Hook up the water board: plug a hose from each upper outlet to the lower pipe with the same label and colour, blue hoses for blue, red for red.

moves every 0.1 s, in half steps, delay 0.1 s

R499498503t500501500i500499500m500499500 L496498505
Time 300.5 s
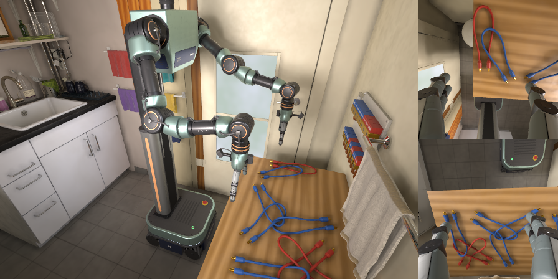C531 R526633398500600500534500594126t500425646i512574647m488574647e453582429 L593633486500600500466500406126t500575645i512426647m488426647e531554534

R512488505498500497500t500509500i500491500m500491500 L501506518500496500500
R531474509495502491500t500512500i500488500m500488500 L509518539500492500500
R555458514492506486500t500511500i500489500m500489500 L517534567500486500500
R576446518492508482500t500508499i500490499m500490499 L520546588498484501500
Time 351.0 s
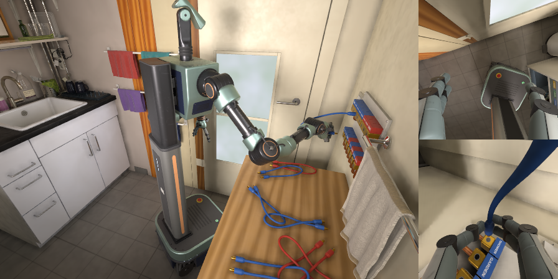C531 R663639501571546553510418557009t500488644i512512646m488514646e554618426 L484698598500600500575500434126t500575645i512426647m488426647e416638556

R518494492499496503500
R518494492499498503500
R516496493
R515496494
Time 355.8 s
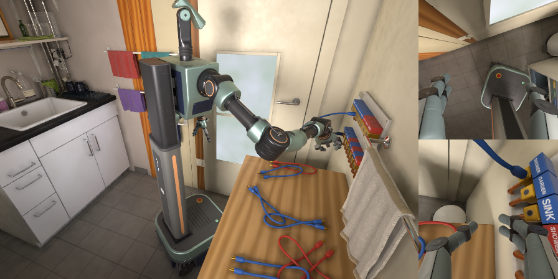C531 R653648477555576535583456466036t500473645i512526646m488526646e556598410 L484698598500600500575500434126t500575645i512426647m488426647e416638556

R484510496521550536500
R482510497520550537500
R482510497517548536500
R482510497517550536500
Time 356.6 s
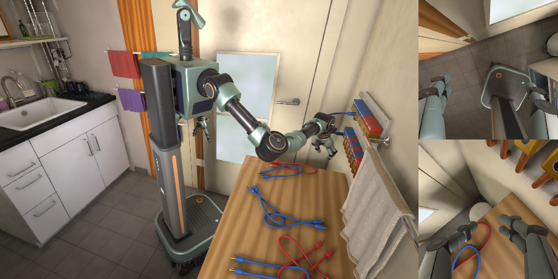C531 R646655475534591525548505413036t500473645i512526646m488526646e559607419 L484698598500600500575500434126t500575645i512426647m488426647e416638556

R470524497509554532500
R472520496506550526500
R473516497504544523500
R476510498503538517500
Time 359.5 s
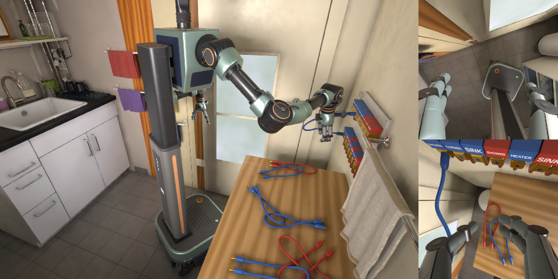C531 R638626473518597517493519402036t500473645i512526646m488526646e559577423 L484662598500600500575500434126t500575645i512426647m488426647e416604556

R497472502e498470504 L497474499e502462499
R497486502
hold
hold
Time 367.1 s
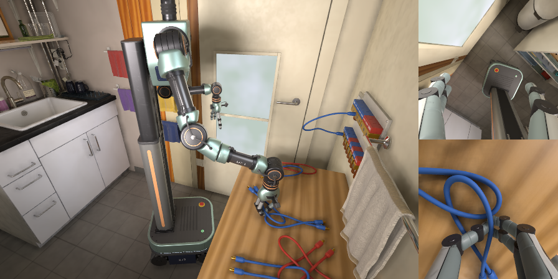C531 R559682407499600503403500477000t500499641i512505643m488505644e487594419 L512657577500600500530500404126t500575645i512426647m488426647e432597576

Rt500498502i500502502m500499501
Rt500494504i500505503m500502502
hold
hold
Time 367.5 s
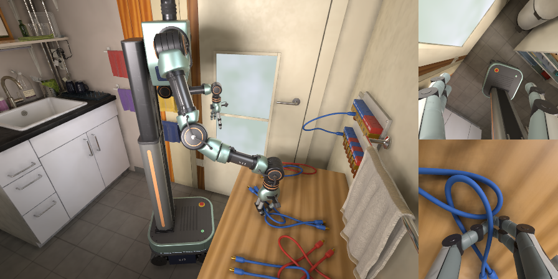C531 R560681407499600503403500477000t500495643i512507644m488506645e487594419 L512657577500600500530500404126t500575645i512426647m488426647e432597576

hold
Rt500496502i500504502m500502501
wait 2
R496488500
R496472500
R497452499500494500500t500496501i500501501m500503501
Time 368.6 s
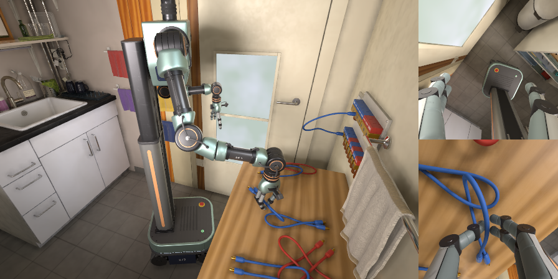C531 R558670407499600503407500464004t500489646i512510647m488510647e482593415 L512657577500600500530500404126t500575645i512426647m488426647e432597576

R484484500501458502500
R478506502501460502500
R473526502500468500500
R478546502500482500500
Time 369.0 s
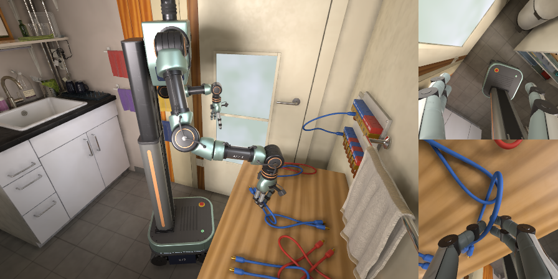C531 R555669407498600503421500438005t500488646i512511647m488510647e480592413 L512657577500600500530500404126t500575645i512426647m488426647e432597576

R487554501t500501500
R497548502
R498536501
R498518501
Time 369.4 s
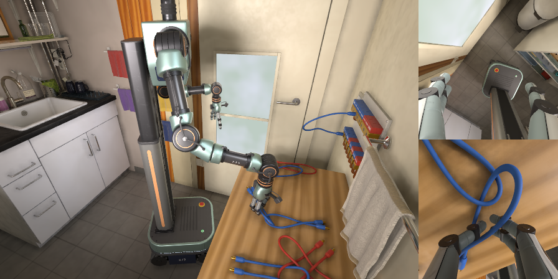C531 R553679407497600503424500434005t500489645i512511647m488510647e480594416 L512657577500600500530500404126t500575645i512426647m488426647e432597576

R498504501
hold
hold
hold
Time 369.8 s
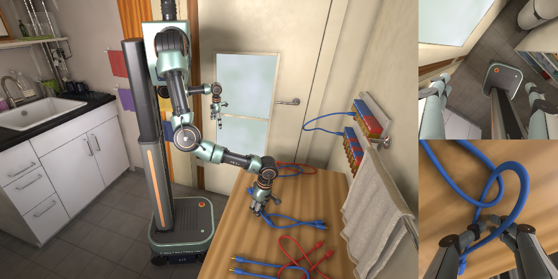C531 R553681407497600503424500435004t500489645i512510647m488510647e480594417 L512657577500600500530500404126t500575645i512426647m488426647e432597576

hold
R499488503
R499476505
R497466511
R498462520
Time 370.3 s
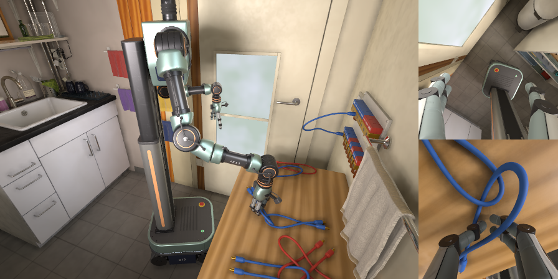C531 R553678408497600503424500435004t500489645i512510647m488510647e479594416 L512657577500600500530500404126t500575645i512426647m488426647e432597576

R496458533
R496460540
R496464540
R496468537
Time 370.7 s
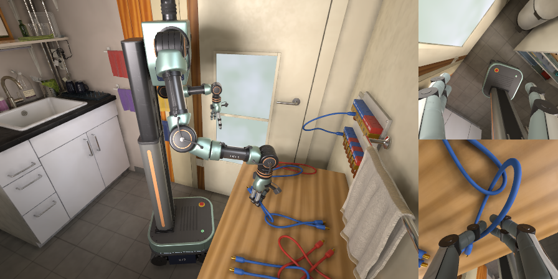C531 R553671413498600503424500435004t500489646i512510647m488510647e477595417 L512657577500600500530500404126t500575645i512426647m488426647e432597576

R498474532
R497480523
R497488511
R498494504
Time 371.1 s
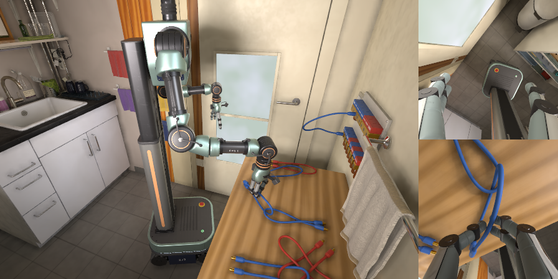C531 R552666420498600503424500435005t500489646i512511647m488510647e475596419 L512657577500600500530500404126t500575645i512426647m488426647e432597576

hold
hold
hold
hold
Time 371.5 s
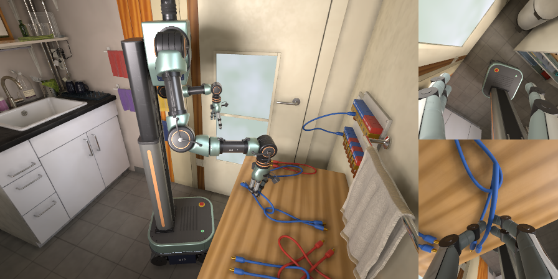C531 R552665420497600503424500435005t500488646i512511647m488510647e475596419 L512657577500600500530500404126t500575645i512426647m488426647e432597576

hold
hold
hold
hold
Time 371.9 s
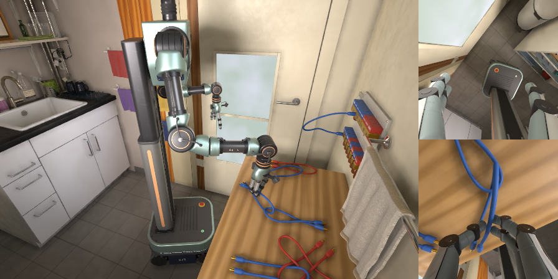C531 R552665420497600503424500435005t500488646i512511647m488510647e475596419 L512657577500600500530500404126t500575645i512426647m488426647e432597576

hold
hold
R495488491
R489480478
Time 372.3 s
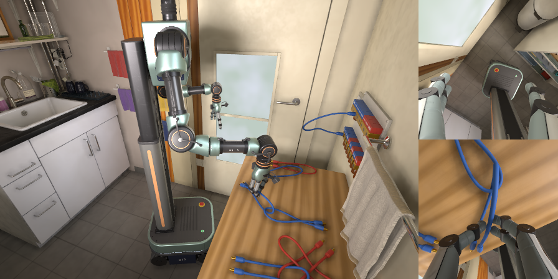C531 R552665420497600503424500435005t500488646i512511647m488510647e475596419 L512657577500600500530500404126t500575645i512426647m488426647e432597576

R480478463
R471486452
R468504449
R469526456
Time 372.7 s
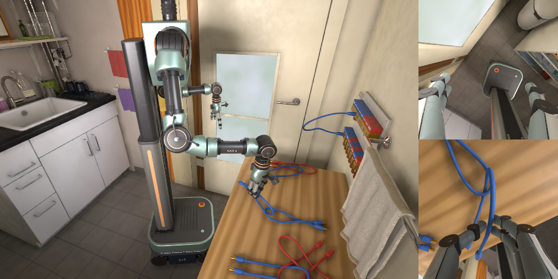C531 R548662412498600502424500435005t500488646i512511647m488510647e471591409 L512657577500600500530500404126t500575645i512426647m488426647e432597576

R478546471
R488558488
R495560499
R498552501
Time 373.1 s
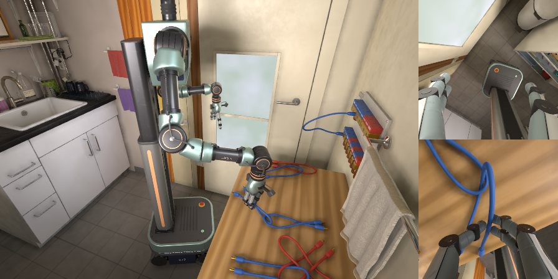C531 R545670407497600503424500435005t500488646i512511647m488510647e470591409 L512657577500600500530500404126t500575645i512426647m488426647e432597576

R500538500
R497528499
R498514501
hold
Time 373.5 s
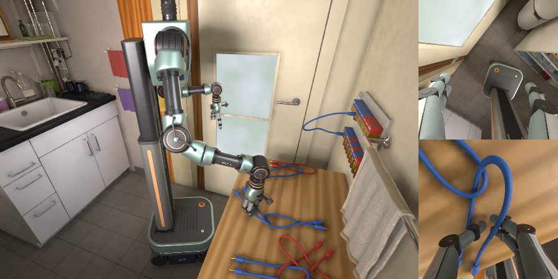C531 R544680406497600503424500435005t500488646i512511647m488510647e472593413 L512657577500600500530500404126t500575645i512426647m488426647e432597576

R498498501
hold
hold
Rt500496500i500503500m500504500
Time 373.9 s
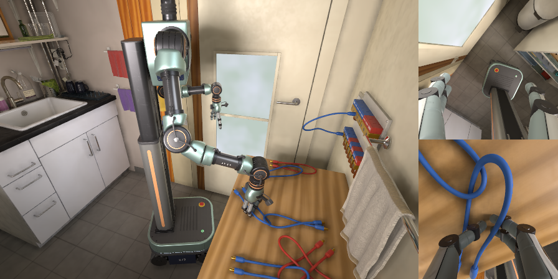C531 R544680407497600503424500435005t500488646i512511647m488510647e472594414 L512657577500600500530500404126t500575645i512426647m488426647e432597576

Rt500488500i500512500m500512500
Rt500480500i500520500m500520500
Rt500479500i500521500m500521500
hold
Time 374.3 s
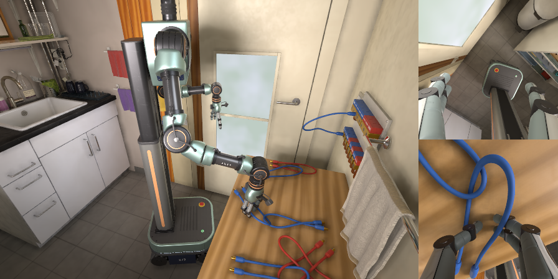C531 R544680406497600503424500435025t500478646i512520647m488520647e472594414 L512657577500600500530500404126t500575645i512426647m488426647e432597576

hold
hold
hold
hold
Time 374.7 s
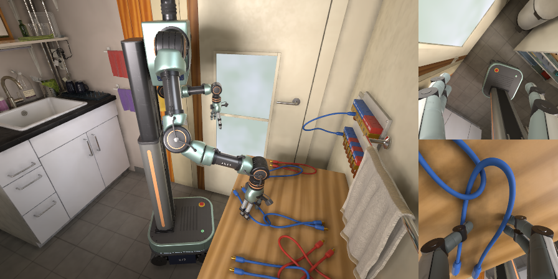C531 R544680406497600503424500435053t500464646i512534647m488534647e472594414 L512657577500600500530500404126t500575645i512426647m488426647e432597576

R497498499
hold
R493498497
R493498497
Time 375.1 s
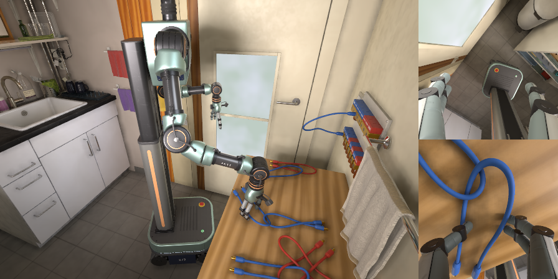C531 R544680406497600503424500435054t500464646i512535647m488535647e472593413 L512657577500600500530500404126t500575645i512426647m488426647e432597576

R492498495
R492498495
R492498495
R493498497
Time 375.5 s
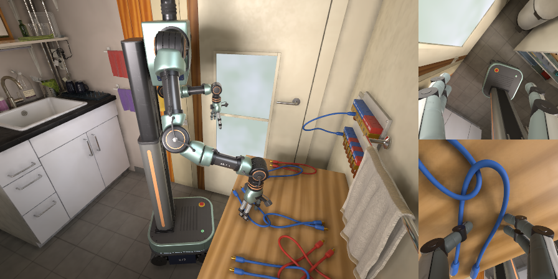C531 R543680405497600503424500435054t500464646i512535647m488535647e471593412 L512657577500600500530500404126t500575645i512426647m488426647e432597576

R493498497
R493496497
R495492499
R496488500
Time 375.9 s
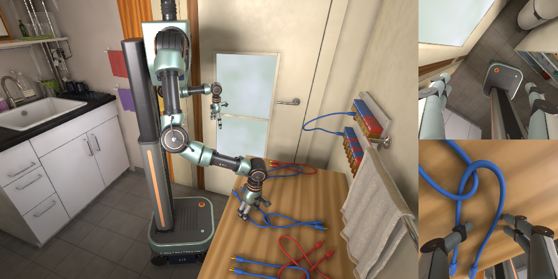C531 R542680404497600503424500435054t500464646i512535647m488535647e470592411 L512657577500600500530500404126t500575645i512426647m488426647e432597576

R497478499
R498466501
R499452503
R499446503
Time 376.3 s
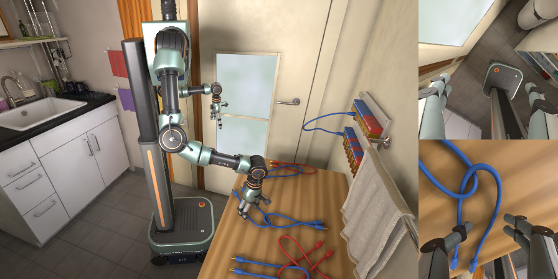C531 R542675404498600503424500435054t500464646i512535647m488535647e468591408 L512657577500600500530500404126t500575645i512426647m488426647e432597576

R501462502
R498484501
hold
hold
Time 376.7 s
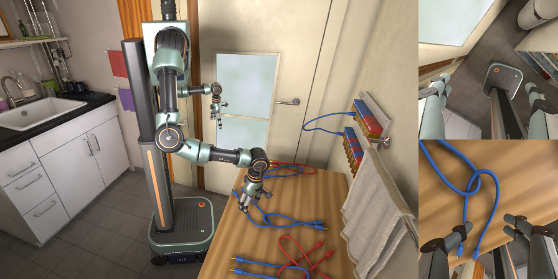C531 R542669404498600503424500435054t500464646i512535647m488535647e467589406 L512657577500600500530500404126t500575645i512426647m488426647e432597576

R490502522500506500500t500504500i500495500m500495500
R481504546498514501500t500505500
R471504573498522501500t500505500i500494500m500494500
R466502588499528498500t500505500i500494500m500494500
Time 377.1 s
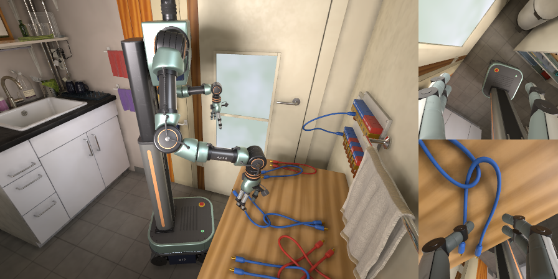C531 R540670410497600502420499440047t500467646i512531647m488531647e465590408 L512657576500600500530500404126t500575645i512426647m488426647e432597576

R464500589499530498500t500502499i500498499m500498499
R469496581500528500500t500509498i500493498m500493498
R476494565502524499500t500503500i500498500m500498500
R480494549502520499500t500507499i500495499m500495499
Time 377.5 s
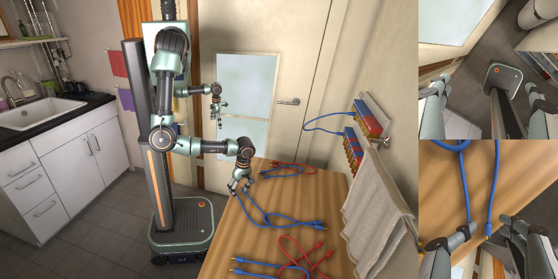C531 R533670429499600503409500459033t500474645i512525646m488525646e456596421 L512657577500600500530500404126t500575645i512426647m488426647e432597576

R489496525502512499500t500499501i500501501m500501501
R494498510
hold
hold
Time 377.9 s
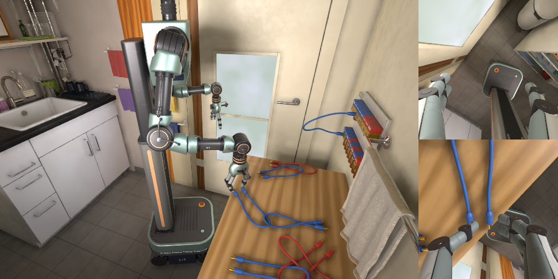C531 R532669433499600503407500464035t500474646i512525647m488525647e454597424 L512657577500600500530500404126t500575645i512426647m488426647e432597576

Rt500499500
hold
R500508500501498502500t500502499i500498499m500498499
R498526501504498502500t500508498i500494499m500494499
R497540502505498501500t500503499i500497499m500497499
R496546500505498501500t500509498i500493499m500493499
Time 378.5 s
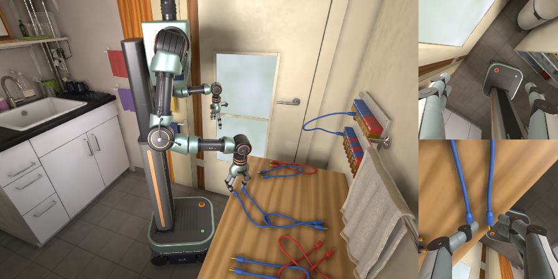C531 R532672433498600504407500463031t500476645i512524646m488523646e455597424 L512657577500600500530500404126t500575645i512426647m488426647e432597576

R497540499t500498502i500501501m500501501
R498532501i500502501m500502501
R498518501t500495502
R498508501t500498500
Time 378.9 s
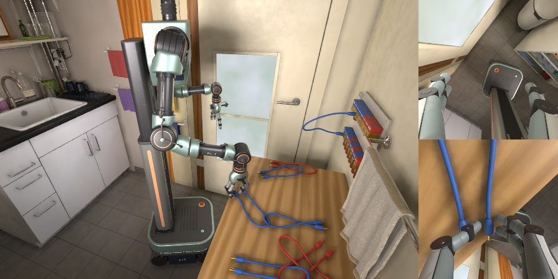C531 R531680433497600507407500462026t500478645i512521646m488521646e457598426 L512657577500600500530500404126t500575645i512426647m488426647e432597576

hold
Rt500498500
Ri500502501
R498504501500500500500t500504500i500497501m500495500
R498504501496502498500
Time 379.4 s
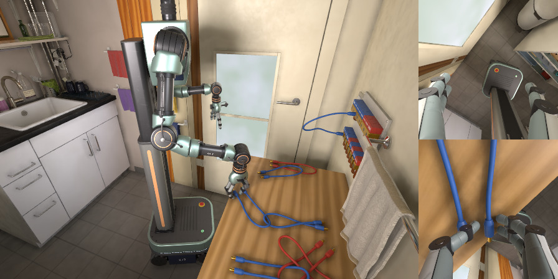C531 R531681433497600506407500462029t500476645i512522646m488523647e457599427 L512657577500600500530500404126t500575645i512426647m488426647e432597576

R498504501493502497500t500505500m500495500
R498504501t500505500i500496500m500495500
Rt500505500i500496500m500495500
Rt500505500i500495500m500495500
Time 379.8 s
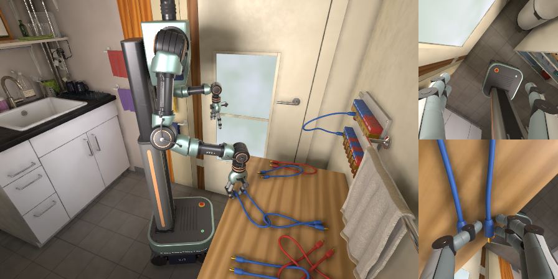C531 R531681433499600503407500463021t500481645i512521646m488517647e456599428 L512657577500600500530500404126t500575645i512426647m488426647e432597576

Rt500505500m500499500
Rt500499500i500496501
Ri500496500
Ri500495500
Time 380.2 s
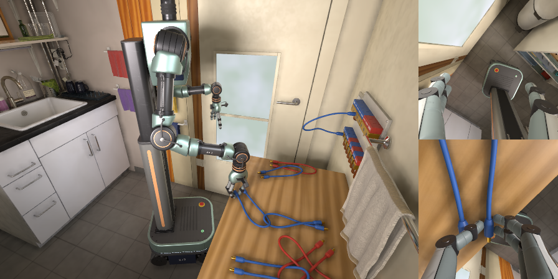C531 R531681433499600503407500463015t500484646i512516647m488516647e456599428 L512657577500600500530500404126t500575645i512426647m488426647e432597576

Ri500495500
hold
Ri500495500
Rt500507498i500496499m500495498
